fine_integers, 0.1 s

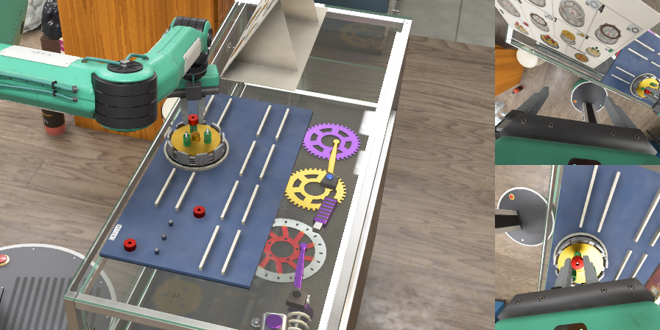R 524 -62 80, 0 0 -100, 99 16 0, 22. L 560 290 304, 0 0 -100, 0 -100 0, 110. Base. Camera 625 -1501 1170, 1 76 -65, 100 0 2
52405,-6216,8002,20344,23925,3,2226,55978,29017,30399,31399,18,-43,11000,0,0,0

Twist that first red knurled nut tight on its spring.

52432,-6180,8022,20862,23477,-17,3327,55959,28993,30434,31403,17,-47,11000,-4,-5,-3
